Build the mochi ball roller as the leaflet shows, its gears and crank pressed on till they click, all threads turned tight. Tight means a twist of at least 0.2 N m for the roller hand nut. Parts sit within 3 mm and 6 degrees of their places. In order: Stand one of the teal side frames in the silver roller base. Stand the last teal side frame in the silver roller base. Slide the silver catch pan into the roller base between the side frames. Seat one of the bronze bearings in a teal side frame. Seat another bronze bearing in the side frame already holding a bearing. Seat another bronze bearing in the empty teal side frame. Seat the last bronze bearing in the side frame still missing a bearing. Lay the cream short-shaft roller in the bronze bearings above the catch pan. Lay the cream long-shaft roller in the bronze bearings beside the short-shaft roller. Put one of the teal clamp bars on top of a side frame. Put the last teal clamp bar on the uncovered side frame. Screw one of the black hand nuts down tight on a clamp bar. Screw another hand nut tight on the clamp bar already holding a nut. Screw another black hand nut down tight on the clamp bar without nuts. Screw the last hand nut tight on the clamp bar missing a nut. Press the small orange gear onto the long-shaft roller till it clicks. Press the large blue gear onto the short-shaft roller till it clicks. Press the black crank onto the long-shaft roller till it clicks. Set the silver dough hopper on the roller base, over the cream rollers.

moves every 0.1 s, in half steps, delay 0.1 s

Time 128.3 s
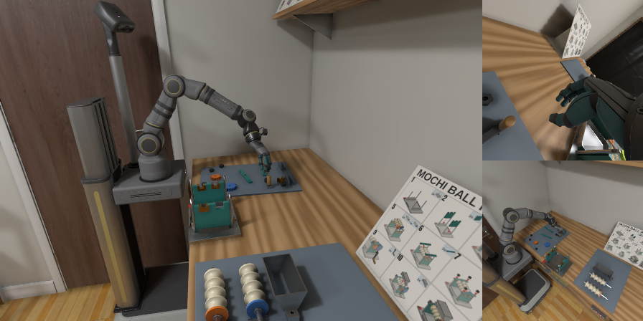C521 R521612514503600493541492409025t512521605i520558605m505558605e438532543

R572548597498492497500
R564554588498490497500
R553556576499490498500
R534550552
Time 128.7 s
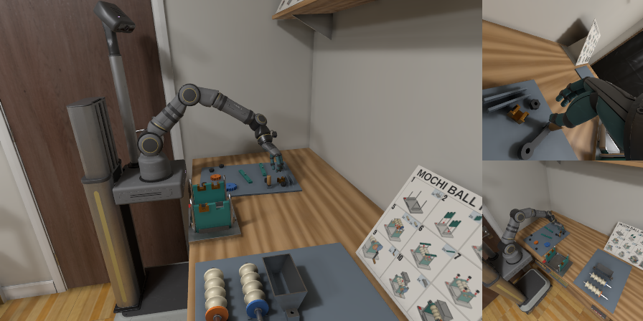C521 R534621531505600491546490412025t512521605i520558605m505558605e449543550

R521540532499496498500e524532509
R510522513
hold
hold
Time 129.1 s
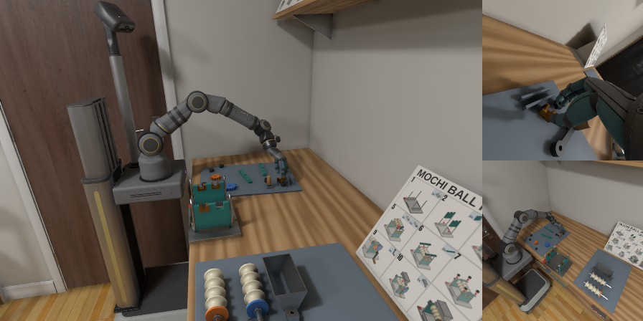C521 R538627536505599491548489413025t512521605i520558605m505558605e452548551

hold
hold
R499500498
hold
hold
R499498498
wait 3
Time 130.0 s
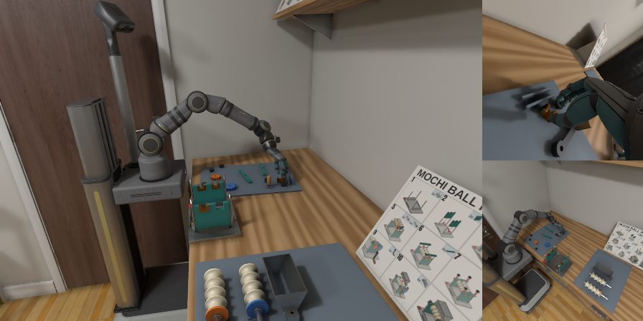C521 R538627536505599491548489413025t512521605i520558605m505558605e452547551

R500510500
R500520500
R500530500
R501532497
R501530497
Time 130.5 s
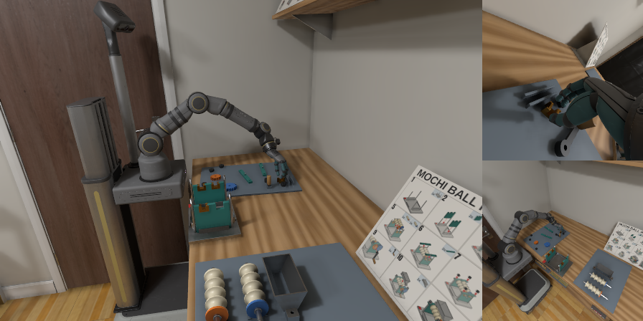C521 R538631536505599491548489413025t512521605i520558605m505558605e453549552

R501526497
R500518500504500502500
R500510500506500503500
R499508498507500505500m501501501
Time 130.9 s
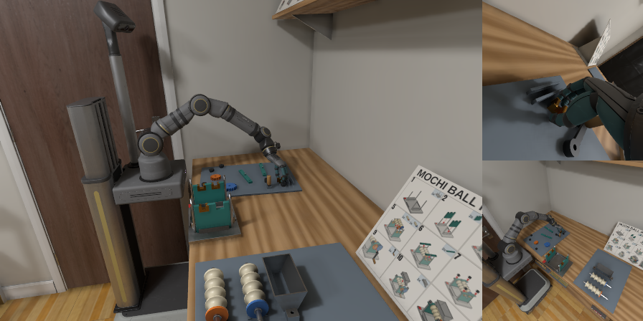C521 R538635536505600492548490413024t512521605i520558605m505557605e454551552

R500508496507500505500m501502501
hold
Rm500504501
hold
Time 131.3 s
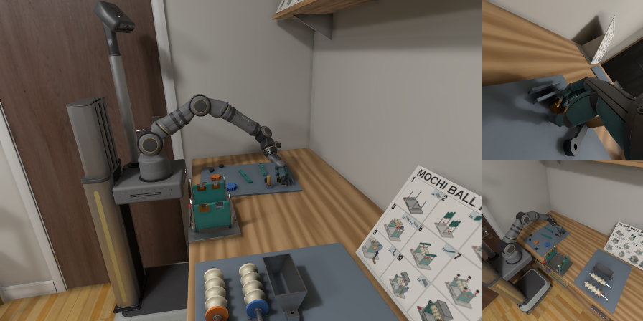C521 R538635537503600495548494413023t512521605i520558605m506555605e454551550

Rm499505501
Rm499506502
hold
Rm499507502
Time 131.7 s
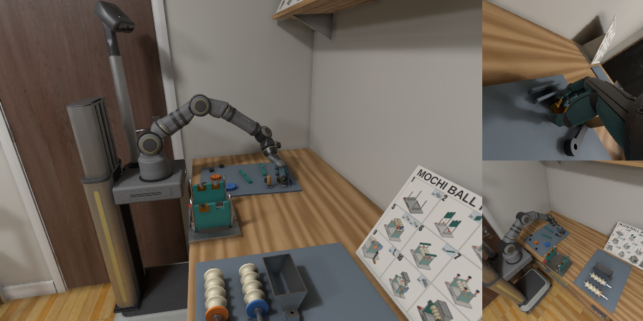C521 R538635537503600495548494413024t512521605i520558605m506556604e454551550

hold
Rm499507502
hold
Rt500503500i500499500m500504502
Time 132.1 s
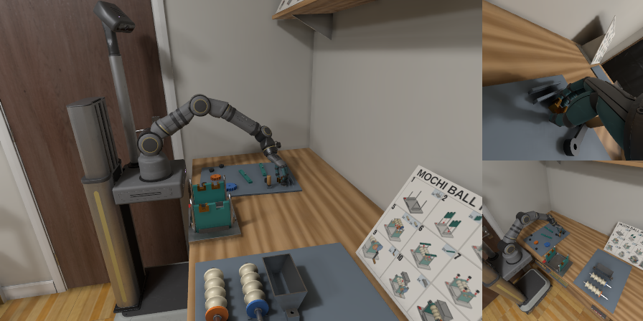C521 R538635537503600495548494413025t512521605i520558605m505557605e454551550

R497508495t500507500i500495500m500497501
R496508493m500496500
R496506493t500506500i500495500m500495500
Rt500502499i499499500m500501500
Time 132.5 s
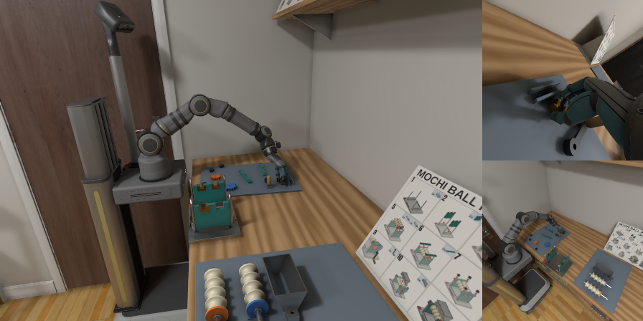C521 R538635536503600495548494413016t512526605i521554606m505553605e454551550

Rt501509497i499496499m500499500
Rt501516494i499493497m500496498
Rt502519493i499491497m500494498
hold
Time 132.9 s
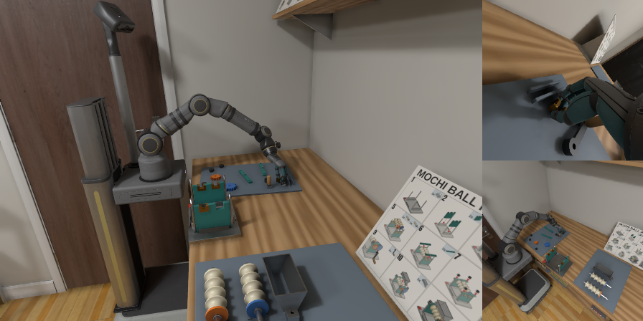C521 R538635536503600495548494413012t513527604i520553605m506552604e454551550

Rt501517494
Rt501512496i499493498
Rt501513495m499495498
R497496495
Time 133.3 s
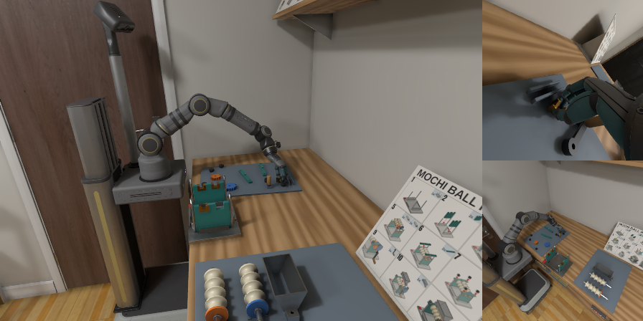C521 R538635536503600496548495413008t513531603i520552605m506551604e454550550

R496478493501502502500
R490448483505504501500t501515495i498492498m500494498
R480416470512508500500t502512496i499495498m500496498
R469398451515510498500t503510497i499496499
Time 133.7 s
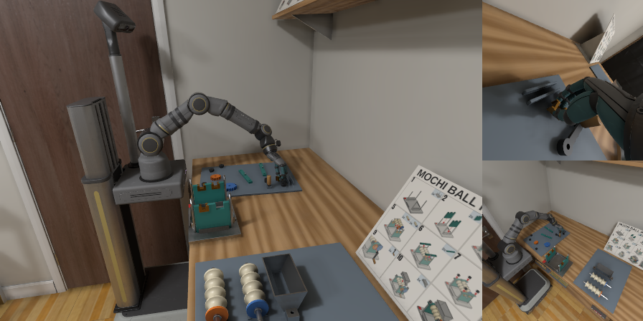C521 R537630535502600498547497412007t512531604i520551605m506551604e451545547

R458394439516512500500t503512495i499495498
R450396429516512500500t503514494i499494498m499495498
R444400424516514500500t503516494
R440404417516514500500
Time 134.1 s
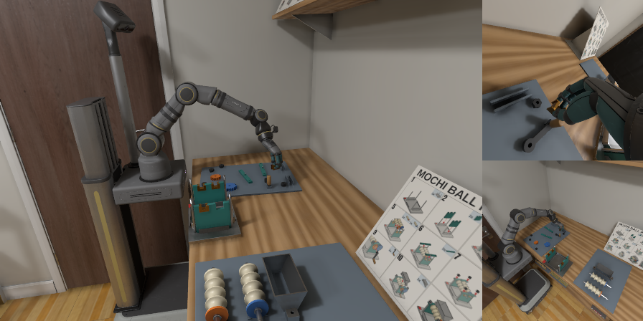C521 R529611524504600508540505409007t512531604i520551605m505550604e439533540

R436410412516514500500i499493498
R433416407516512500500
R429424405513512499500
R426432400510512501500
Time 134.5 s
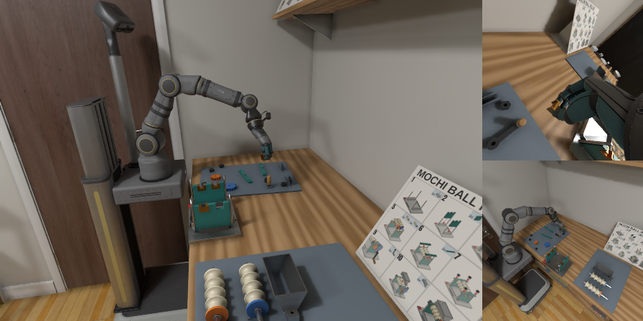C521 R517595509506598517533515407007t512531604i520551605m505550604e426525534

R424440396509510504500
R424452392507508505500
R422462388506506506500
R422476385503506505500
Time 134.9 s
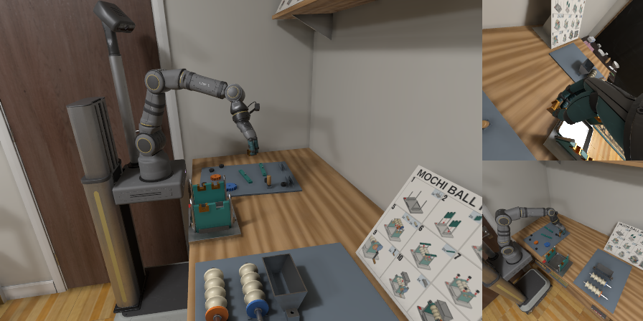C521 R503584490506597523527520406007t512531604i520551605m505550604e417522532

R421490384500504507500
R425510382498504508500
R429528384496502509500
R437552391496502509500t504517494m500495499
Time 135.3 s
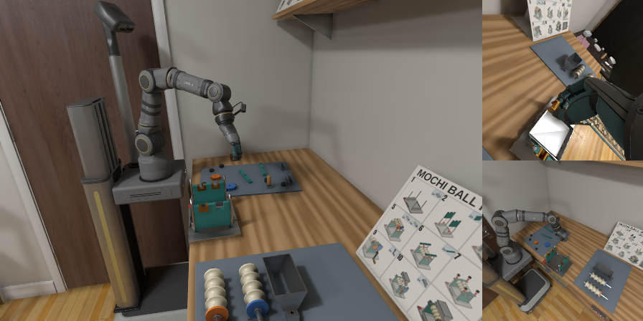C521 R488583469502597523523522405007t512531604i520551605m505550604e416522528

R446574398498502508500
R459588417500504507500
R473594437499504505500
R485582462
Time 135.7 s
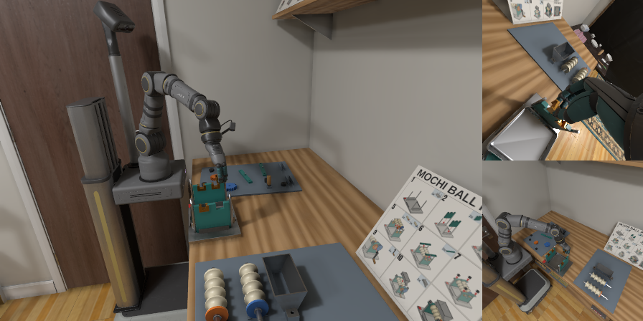C521 R478597452498597522521522405007t512531604i520551605m505551604e421526521

R494562482499502503500
R499536494
Rt505515493
Rt504511496i499496499m500497499
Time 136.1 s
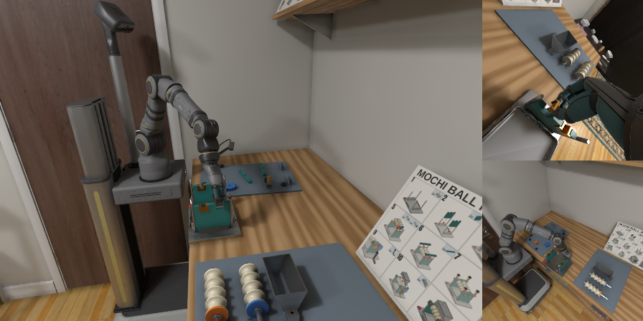C521 R477607448496597522519522404007t512531604i520551605m505551604e424528519

R501500502
hold
Ri499495498
R502498499505500497500
